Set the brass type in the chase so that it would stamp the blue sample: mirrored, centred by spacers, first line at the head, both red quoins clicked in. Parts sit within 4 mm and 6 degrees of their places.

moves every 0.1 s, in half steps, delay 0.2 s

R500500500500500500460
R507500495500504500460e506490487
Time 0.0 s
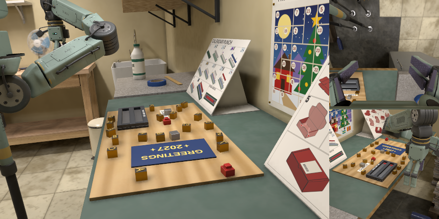C517 R385522552500600500486500599120e447499499

R516500485500510500460e514474465
R535502469500522500460e528474444
R554506452500536500460
R574508436500548500460
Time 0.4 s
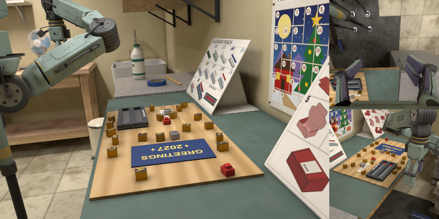C517 R387522551500600500489500599106e449497496

R590512423500558500460
R596514415500564500460
R598516415498564500464
R600516415498564500500e524496351
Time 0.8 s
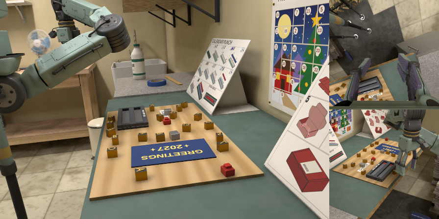C517 R405524535500600501529499596065e460496476

R600518415498564500500e507488346
R598518413498564500500
R598518413498566500500
R600520415498566500500
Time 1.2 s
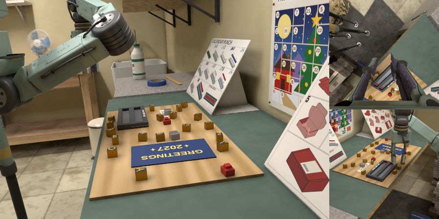C517 R427528517500600500570500571034e466496445

R600520415500564498500e472514381
R598522413500564498500e450490383
R600522413498566498500e446488392
R598522415498564500500e454504415
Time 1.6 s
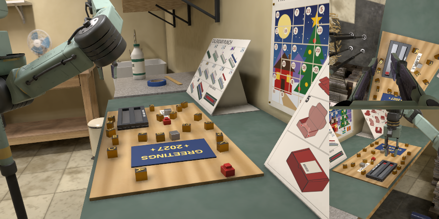C517 R448532499500600501596500529034e463500417

R599524417500562500500
R600526415500564498500
R596524415498564498500
R596524415498564498500
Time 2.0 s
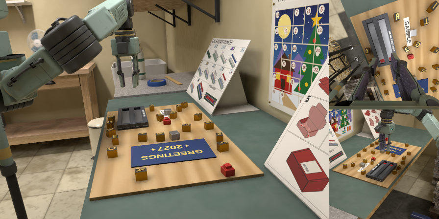C517 R470538480499600501598501481034e452500396

R600526415500564498500
R599528417500562498500
R601530417498564498500
R601530417498564498500
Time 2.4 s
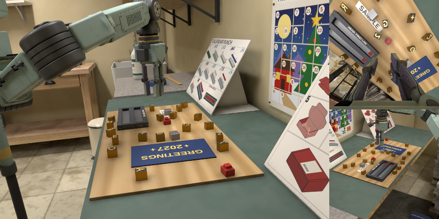C517 R491543461499600501578501437034e446503387

R601530417500564498500
R599530417500564498500
R599532419498564498500
R590530427498558498500
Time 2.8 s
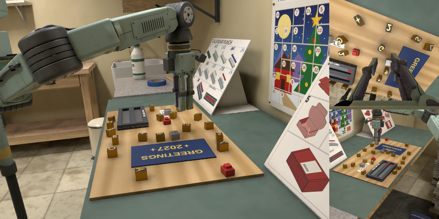C517 R513550443499600501540501408034e445505385

R573526442500546498500
R553522458499534496500
R535518477497520496500
R521512490498510498500
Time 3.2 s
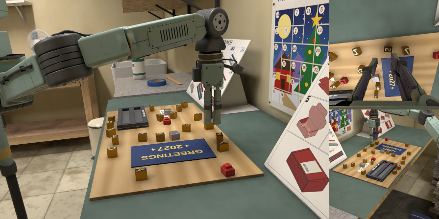C517 R530556427499600501501501400034e450508389

hold
hold
hold
hold
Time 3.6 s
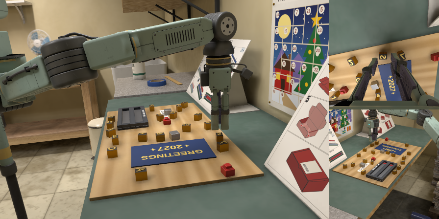C517 R534558425499600500493500400034e452509391

R500500500
R500502500
R501514504
R503526506
R503532504
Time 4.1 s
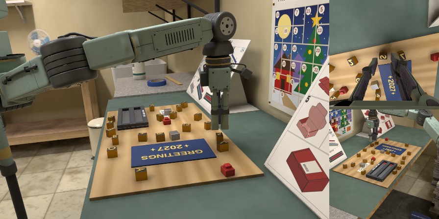C517 R534558425500600500494500400034e452509390

R500530500
R500524500
R500516500500500500488
R500508500
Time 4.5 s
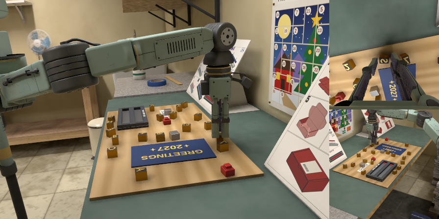C517 R534564426500600500494500400034e452512390

hold
hold
R500494500
R500474500
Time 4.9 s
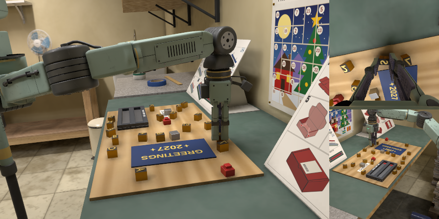C517 R534566426500600500494500400025e452513390

R498454502500498500496
R492450512500492500500
R480456526500486500500
R465468545500474500500
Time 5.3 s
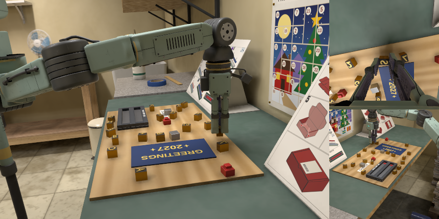C517 R534561426500600500494500400025e452511390

R451476564500460500500
R438484582500450500500
R430488594500444502500
R425490601500440502500e505502505
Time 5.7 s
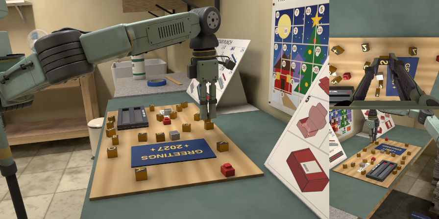C517 R525553437501600499518499402025e450506390

R426492597502440502500
R426496597502440502500
R423498601500438502500
R423500601500438502500
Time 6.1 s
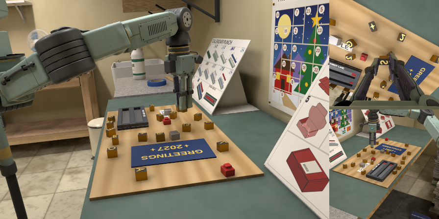C517 R509551458501600500559500419025e450506390

R425502601500440502500
R425504601500440502500
R426506599502440502500
R424510599503440506500
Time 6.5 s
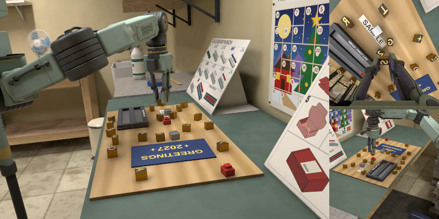C517 R492552480500600499589499454025e455506398

R428512594502442510500
R439512580502452512500
R450512562502462512500
R469512540500476512500
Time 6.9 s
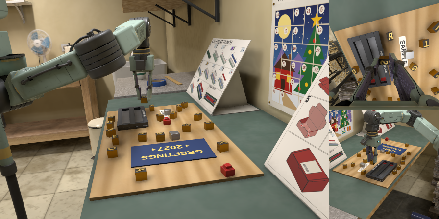C517 R478553498497600500600503492025e463507411

R480514526500486510500
R491522516501494506500
R496528513
R499518506
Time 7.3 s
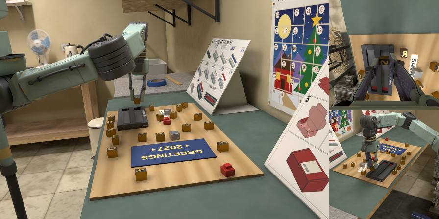C517 R470557509488599498598512513025e467510421

R500506502
hold
hold
hold
R500500502
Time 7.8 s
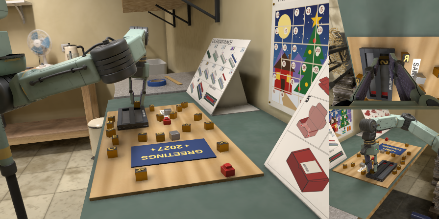C517 R469560510488599499598512514025e468513422

R501502504
R501506504
R501510504500500498500
R498510502501500494500
R498510500502500487500
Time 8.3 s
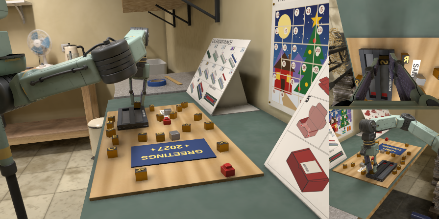C517 R470561511488599499598512514025e468513422

R498510498501500484500
R498508498501500486500
R498504500501500492500
R500502500
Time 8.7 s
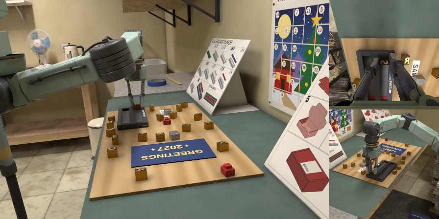C517 R469564511498600500599502514025e468512422

hold
hold
R500500500500500500510
R500500500500500500506
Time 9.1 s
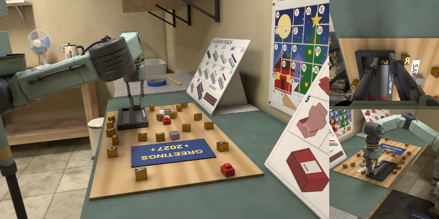C517 R469564511500600500599500514025e468511421

hold
hold
R500496500
R500484500
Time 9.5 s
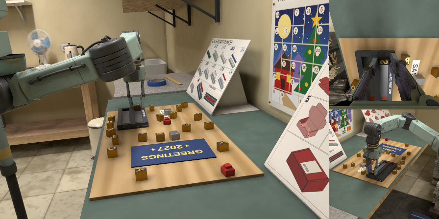C517 R469564511500600500599500514031e468511421

R502470500500498500504
R509468492500494500500
R520474484500486500500
R539482471500472500500
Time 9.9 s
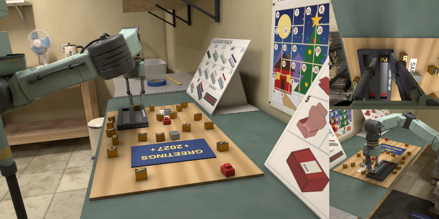C517 R469561511500600500599500515031e467510421

R555490457500458500500
R569494445500446500500e487502460
R582496436500438500496e484500458
R589500431500432498500e485506460
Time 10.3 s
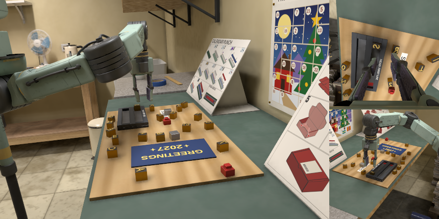C517 R478556504499600500592500538035e466511417

R584506434500434498500e483496464
R573508444500444498500e487494476
R557508455500454500500e493504483
R537520471500470500500
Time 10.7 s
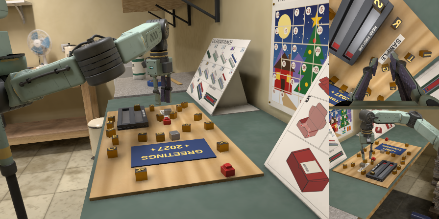C517 R497556490500600500564500577031e463511408

R523530482500482498500
R509522492500490498500
R502506500
hold
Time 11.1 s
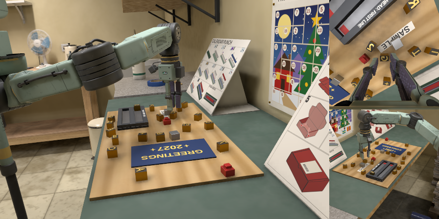C517 R504561484500600500548500588031e462513405

hold
R500512502
R502524502
R502524502
R500518500500500500491
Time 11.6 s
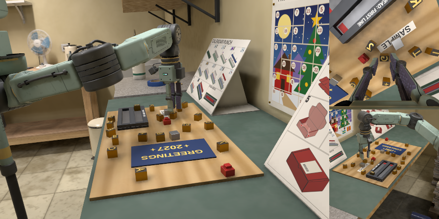C517 R504562484500600500547500588031e462514405

hold
R500502500
hold
R500496500
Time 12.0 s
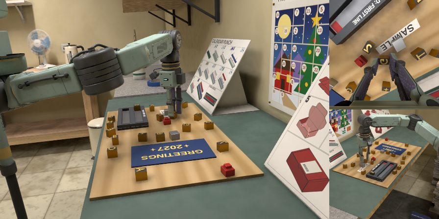C517 R505566484500600500547500588028e462516405

R500478500500500500496
R498456502500502500500
R487450508500510500500
R474456515498520500500
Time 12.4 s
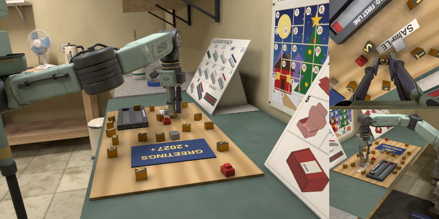C517 R505564484500600500547500588025e462515405

R452468529498538500500
R428480541500558500500
R406490556499574504500
R397498561496582509500
